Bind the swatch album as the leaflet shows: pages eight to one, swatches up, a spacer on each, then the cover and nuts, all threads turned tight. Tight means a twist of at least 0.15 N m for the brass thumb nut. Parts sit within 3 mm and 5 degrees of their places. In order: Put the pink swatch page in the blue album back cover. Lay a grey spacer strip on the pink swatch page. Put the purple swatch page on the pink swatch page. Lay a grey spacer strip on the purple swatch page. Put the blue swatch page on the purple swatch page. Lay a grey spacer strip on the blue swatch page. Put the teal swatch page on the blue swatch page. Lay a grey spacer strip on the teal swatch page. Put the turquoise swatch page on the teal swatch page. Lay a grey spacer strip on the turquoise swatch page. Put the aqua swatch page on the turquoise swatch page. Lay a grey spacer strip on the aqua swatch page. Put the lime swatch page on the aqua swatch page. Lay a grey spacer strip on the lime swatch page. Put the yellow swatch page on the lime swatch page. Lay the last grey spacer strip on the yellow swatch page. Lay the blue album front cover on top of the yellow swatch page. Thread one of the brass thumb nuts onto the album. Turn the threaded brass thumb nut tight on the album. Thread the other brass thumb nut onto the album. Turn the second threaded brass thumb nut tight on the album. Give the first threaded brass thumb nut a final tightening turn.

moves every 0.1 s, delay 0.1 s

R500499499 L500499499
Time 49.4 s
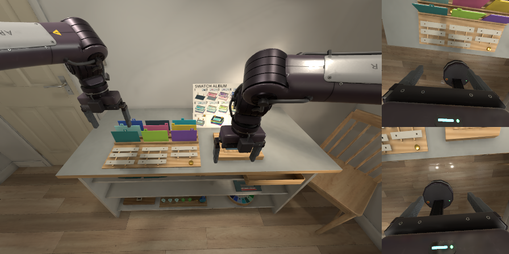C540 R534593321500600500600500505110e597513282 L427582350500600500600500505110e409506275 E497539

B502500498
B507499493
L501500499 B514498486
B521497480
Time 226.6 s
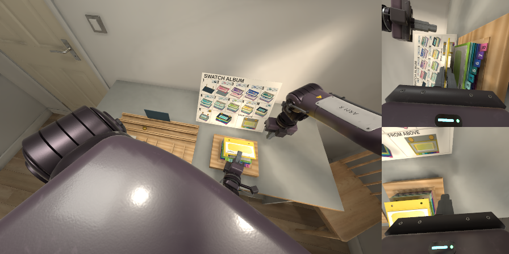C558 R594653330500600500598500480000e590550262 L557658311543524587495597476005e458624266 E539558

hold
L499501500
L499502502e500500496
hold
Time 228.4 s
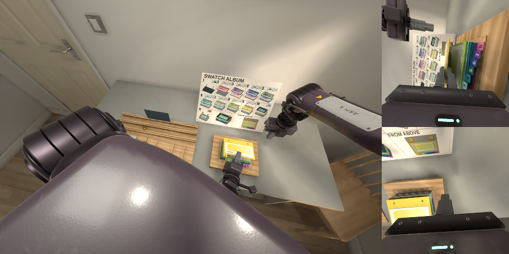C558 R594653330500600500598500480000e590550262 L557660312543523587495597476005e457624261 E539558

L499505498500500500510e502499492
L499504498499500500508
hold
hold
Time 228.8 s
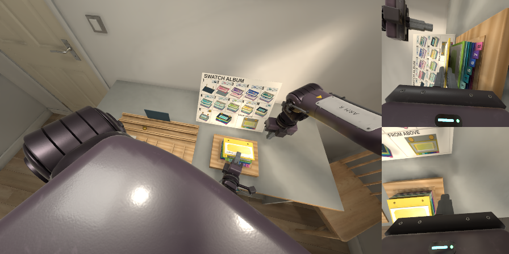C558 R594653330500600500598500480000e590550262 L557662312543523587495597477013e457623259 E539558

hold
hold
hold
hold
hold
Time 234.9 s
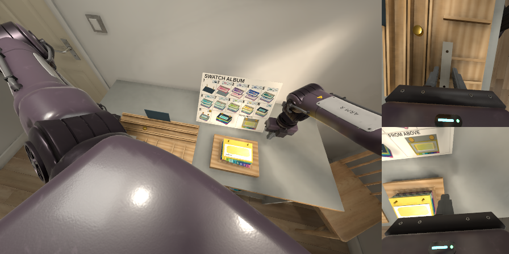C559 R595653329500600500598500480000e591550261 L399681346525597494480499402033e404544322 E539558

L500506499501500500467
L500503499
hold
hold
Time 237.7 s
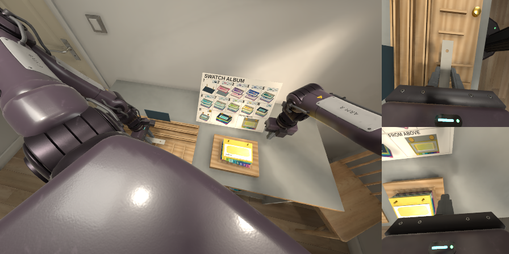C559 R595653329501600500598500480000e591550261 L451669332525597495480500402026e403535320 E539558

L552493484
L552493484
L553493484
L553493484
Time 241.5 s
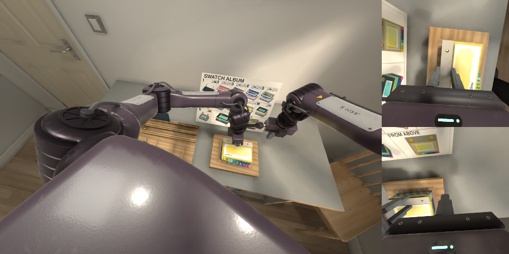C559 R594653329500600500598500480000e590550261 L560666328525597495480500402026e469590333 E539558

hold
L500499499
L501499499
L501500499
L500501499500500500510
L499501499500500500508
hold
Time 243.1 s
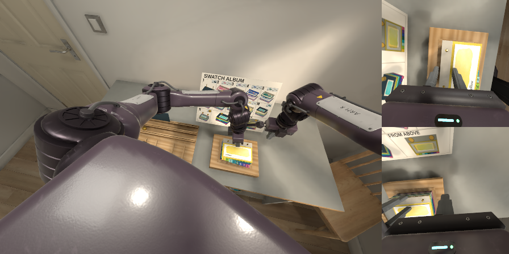C559 R594653329500600500598500480000e590550261 L559661329525597495480500402034e468588334 E539558

L464482519e469484512
L455486524e461479513
L453487525e459482508
L452489523e458485503
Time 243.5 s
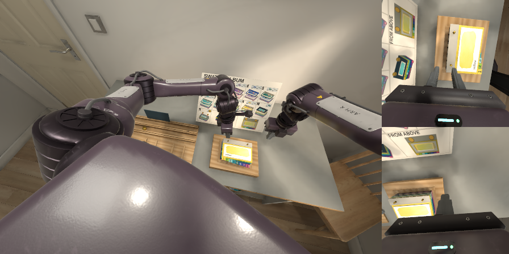C559 R594653329500600500598500480000e591550261 L544655337525597495480500402031e456582338 E539558

L452491521
L451492519
L450493516
L449495514499500500500
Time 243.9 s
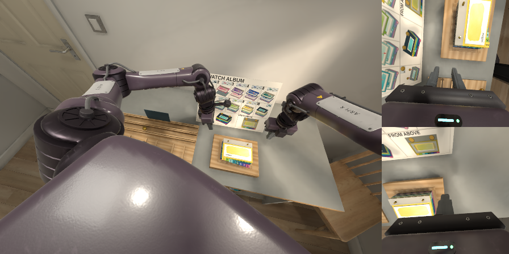C559 R594653329500600500598500480000e591550261 L520651348525597495480500402031e431574336 E539558

L448497512
L448498511
L448497510
L448497510
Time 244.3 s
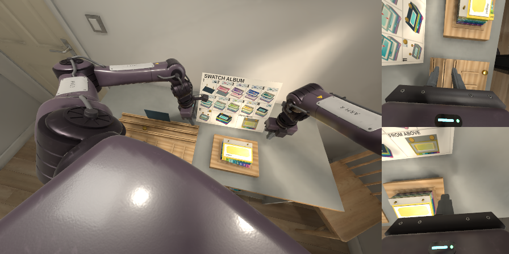C559 R595653329500600500598500480000e591550261 L500650352526596494480499402031e417567331 E539558

L447498510
L447498509
L448498509
L448498510
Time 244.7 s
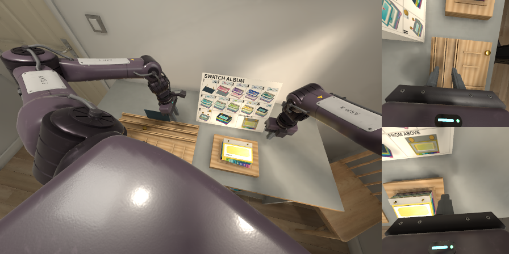C559 R595653329500600500598500480000e591550261 L477650357526596494480499402031e404554322 E539558

L448498510
L450497509
L454498508
L464498506
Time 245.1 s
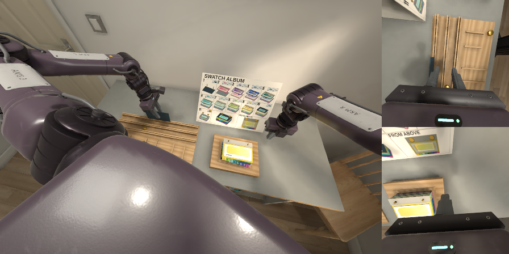C559 R595653329500600500598500480000e591550261 L452649362526596494480499402031e397542314 E539558

L475498503
L487498502
hold
hold
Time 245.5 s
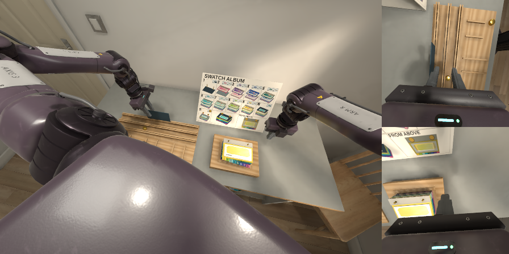C559 R595653329500600500598500480000e591550261 L445649364526596494480499402031e397539312 E539558

hold
hold
hold
L501499498
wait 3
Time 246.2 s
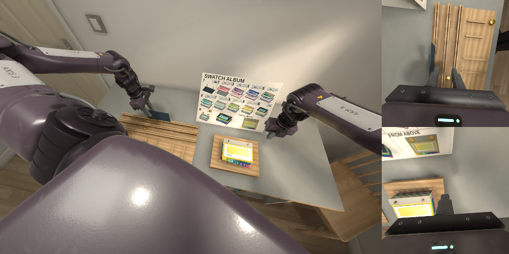C559 R595653329500600500598500480000e591550261 L445649364525597494480499402031e397540312 E539558

L502503508
L504507518
L506512524
L506515524
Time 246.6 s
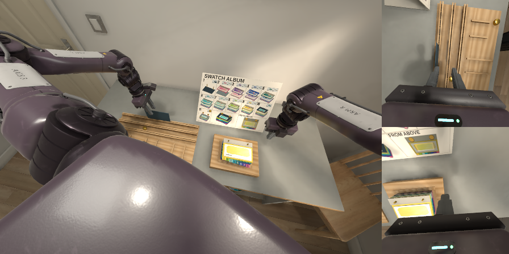C559 R595653329501600500598500480000e591550261 L447652371526596493480499402031e399546317 E539558

L504519515
L502522505
L500523499
L499520498501500501469
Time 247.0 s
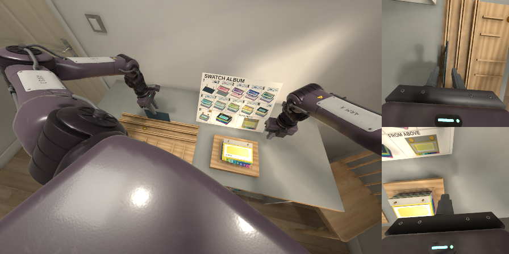C559 R595653329501600500598500480000e591550260 L448662375525596493480498402031e403554321 E539558

L500512498
L500504498500500500500
L500500499
hold
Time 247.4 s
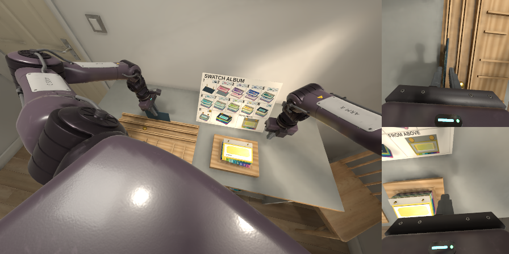C559 R595653329500600500598500480000e591550261 L448665375525597493480498402010e404556322 E539558

hold
hold
hold
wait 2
L500486498
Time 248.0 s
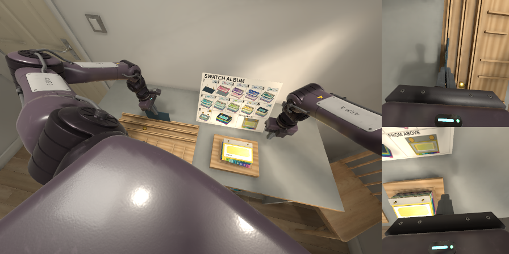C559 R595653329500600500598500480000e591550261 L448665375525597494480499402002e404556322 E539558

L500473497501501500500
L500462495506502499500
L500456491511503497500
L502453489514504495500e481457470
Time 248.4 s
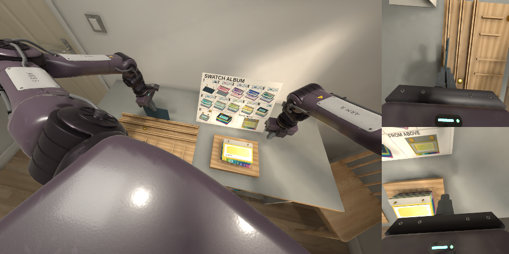C559 R595653329500600500598500480000e591550260 L448651374526596502478508403002e398543315 E539558

L505456487516505494500e484460466
L514465487517505494500e488470469
L523476486516506493500
L534488486515507492500
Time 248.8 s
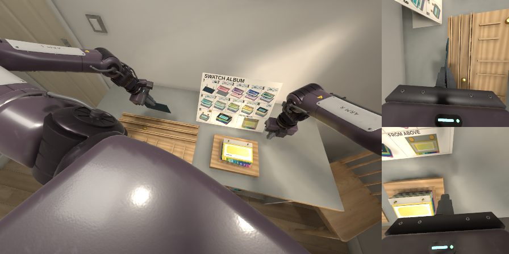C558 R595653329500600500598500480000e591550261 L452636370534592520473530409002e394531304 E539558

L543498485515508491500
L547503485515508491500
L548505484515508491500
L549506483515508491500
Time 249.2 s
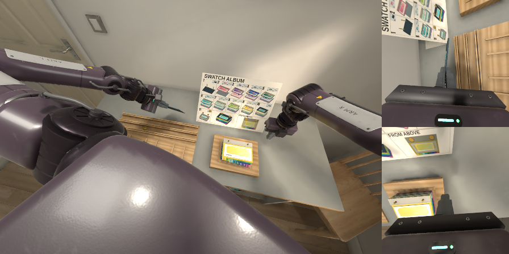C559 R595653329500600500598500480000e591550261 L471636364549580535468553422002e392530301 E539558

L548506483515508491500
L548506484515508491500
L548507483515508491500
L549506483515508491500
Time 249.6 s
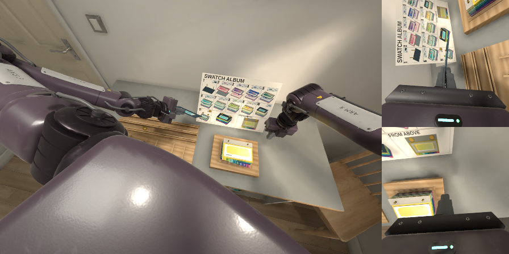C559 R595653329501600500598500480000e591550261 L495639357565561545468576443002e396543313 E539558

L549506483514507491500
L549506481514506492500
L549506478514505492500
L547507475513501493500
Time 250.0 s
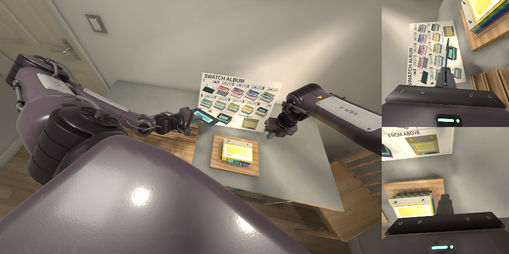C559 R595653329501600500598500480000e591550261 L516642349576543549474589463002e406564322 E539558

L545508472511497494500e540560510
L543508469509494496500
L541508468508491497500
L537509465506487498500
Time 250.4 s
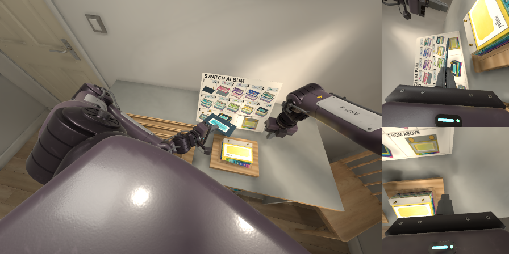C559 R595653329501600500598500480000e591550261 L533646338575531558481595474002e419584325 E539558

L535509463504484498500e553569455
L533509462503482498500e551566433
L530510462502481499500e550555419
L528510464502482499500e549539415
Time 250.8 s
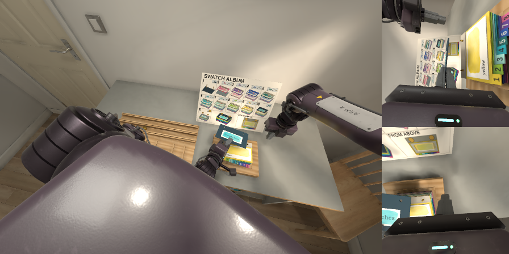C559 R594653329500600500598500480000e591550261 L550651321557525579491597476002e447619297 E539558

L525512468502484499500e545522419
L515516479501490500500e529509442
L505518491500496500500e512502469
L500512499e503500488
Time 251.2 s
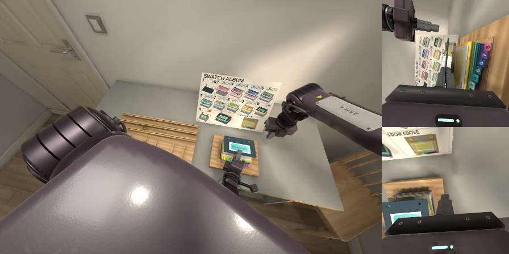C558 R594653330500600500598500480000e590550262 L557658313543523587495597476002e459624272 E539558

L499504500
hold
hold
L499499499
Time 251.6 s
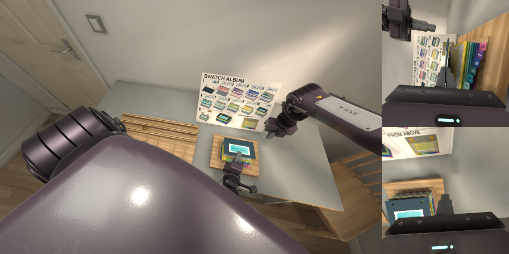C558 R594653330500600500598500480000e590550262 L557659312543524587495597476002e460624271 E539558

L498500499e497500497
L498502499e497500493
L499503499e498500493
L500503499e499500494
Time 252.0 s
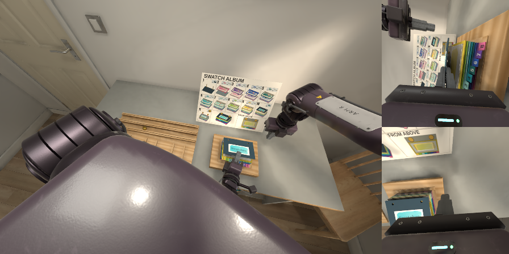C558 R594653330500600500598500480000e590550262 L557660312543523587496597476002e458624269 E539558

L500503499e499500494
L499503499e499500496
L499501499500500500500e500499499
hold
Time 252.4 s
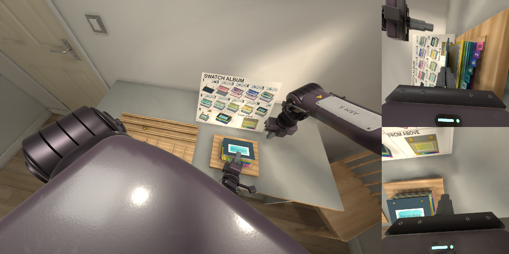C558 R594653330500600500598500480000e590550262 L557661312544523587495597476002e458624266 E539558

hold
L499499499
hold
hold
L498499500
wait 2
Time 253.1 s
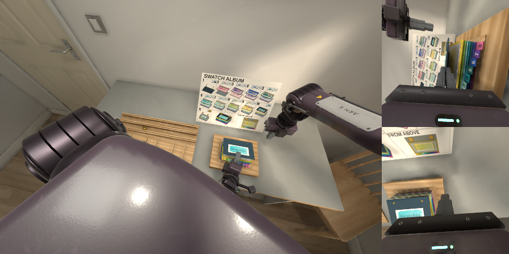C558 R594653330500600500598500480000e590550262 L557661312544523587495597476002e458624267 E539558

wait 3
L500500499500500500511e500500495
Le499500493
hold
Le500499497
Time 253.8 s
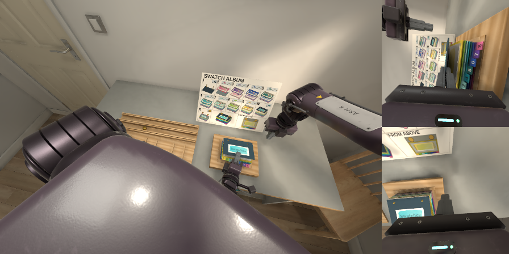C558 R594653330500600500598500480000e590550262 L557661312544524587495597476002e457624265 E539558

hold
hold
hold
hold
R510499494500504500500 L497499490e498499490
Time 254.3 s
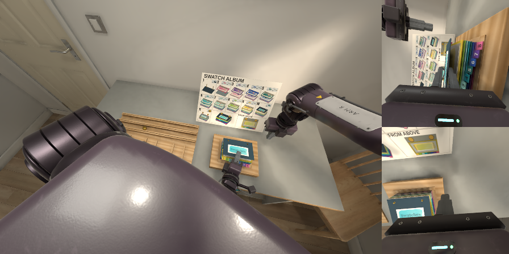C558 R594653330500600500598500480000e590550262 L557661312544523587495597476013e457624264 E539558

R522498489500508500500 L495499481500501500524e495497480
R533497485500512500500 L492497477499502500500e488496479
R539496482500514500500 L489494480499504501500e479497486
R540497481500515500500 L482489490498509502500e462497505
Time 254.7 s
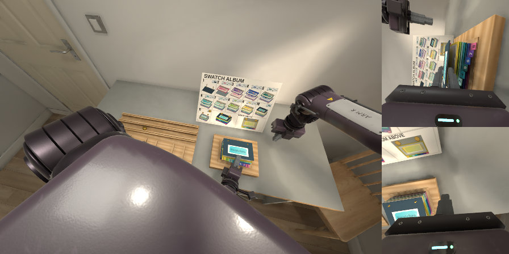C558 R606653325500600500594500467000e596550257 L554660305546525585494597475013e451623256 E539558

R536497484500514500500 L475485500495514502500
R528497488500511500500 L470482504494516503500
R518498492500507500500 L467483506493516505500
R509498495500504500500 L464491511492515507500
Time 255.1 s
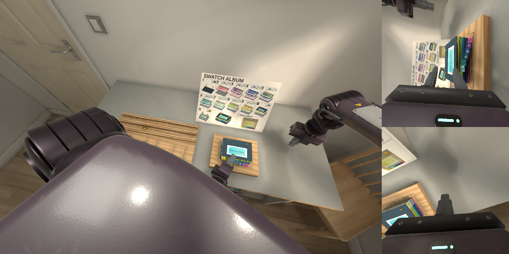C558 R619652320500600500587500451000e599551254 L545655304558532575486595471037e433620265 E539558

L461499518491513508500
L458506524490509510500
L456511528489507513500
L456514528489507513500
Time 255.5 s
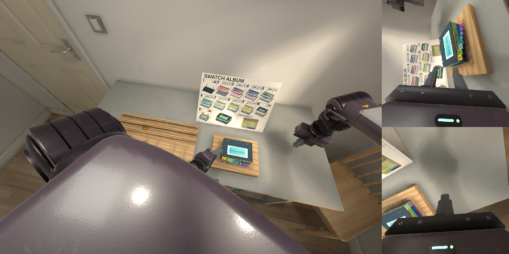C558 R622652319500600500585500448000e601551253 L529654312566549557468587462037e410606285 E539558

L456514528490506513500
L457514526489505513500
L459512521488503513500
L464511513487499513500
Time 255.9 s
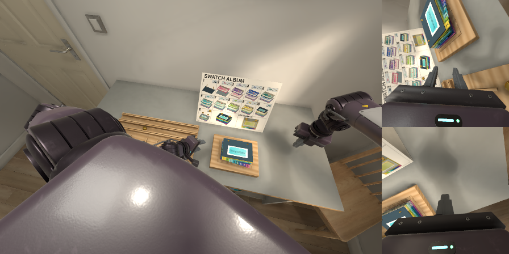C559 R622652318500600500585500448000e601551253 L510660323559570541448572453037e399579306 E539558

L470510503487495513500
L477508495487492512500
L483506490488490510500
L487505486488488510500
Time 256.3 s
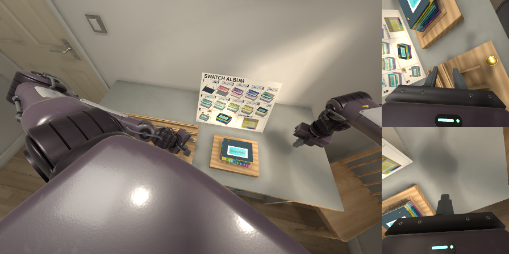C559 R622652318500600500585500448000e601551252 L495665326540587528441548435037e400565315 E539558

L491505483489487509500
L493504481490486509500
L495503479490486509500
L496503478490486508500
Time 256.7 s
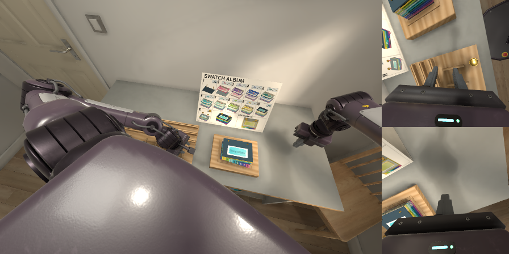C559 R622652318500600500585500448000e601551252 L492667320525595520449531420037e401572314 E539558

L496503478490486508500e520539496
L497503477490486508500e525537500
L497503477491486508500e527531504
L495507478491487508500e524521506
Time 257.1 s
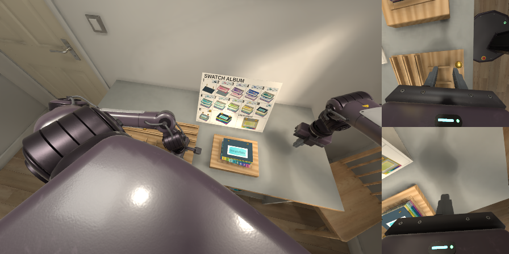C559 R622651318500600500585500448000e601551252 L490668310509599509467511406037e410589313 E539558

L492512481492488507500e518512506
L491516488495493505500e507502506
L491517496498498502500e499494505
L494511500e497493504
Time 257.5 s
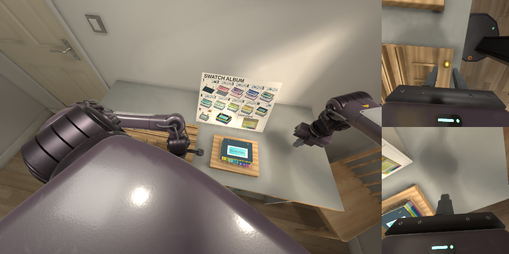C559 R622652318500600500585500448000e600551252 L486674304500600500480500402037e413590315 E539558

L497504499
hold
hold
hold
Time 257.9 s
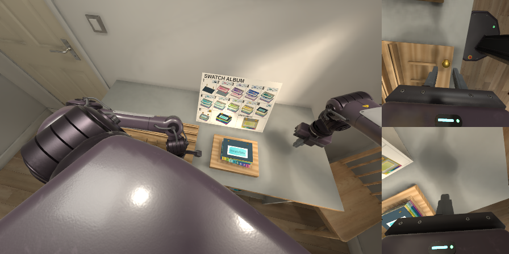C559 R622652318500600500585500448000e601551252 L485676305500600500480500402037e413589315 E539558

hold
R499499496
hold
L501499498
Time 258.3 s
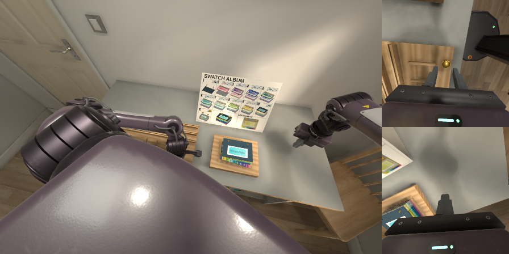C559 R622652318500600500585500448000e601551252 L485676305500600500480500402037e413589315 E539558

hold
L500500499
L500501499
L501506498
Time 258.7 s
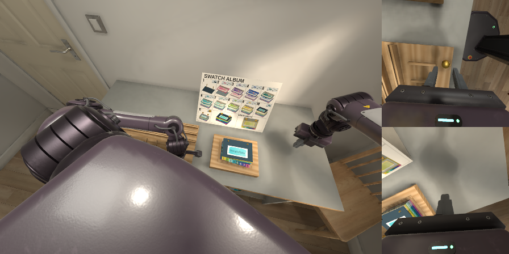C559 R622652318500600500585500448000e601551252 L485676305500600500480500402037e413590315 E539558

L502512497
L501515498500499500500
L500514498
L500511499
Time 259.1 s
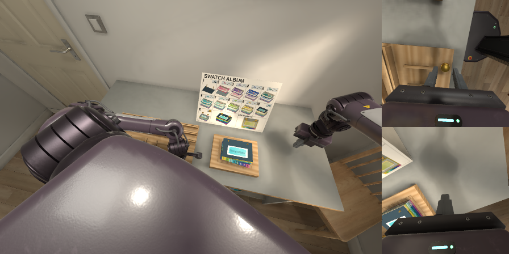C559 R622652318500600500585500448000e601551252 L486682304500600500480500402037e414592314 E539558

L500507499
L500506499
L500505499500500500463
L500503499
